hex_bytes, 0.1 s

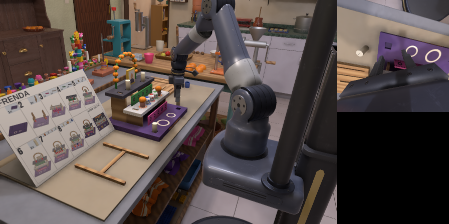R 62 492 1186, 0 100 0, 9 0 -100, 51. Base. Camera 595, 2 44 90, 100 -4 0

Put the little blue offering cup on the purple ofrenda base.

8008008008008008008A78007097FD
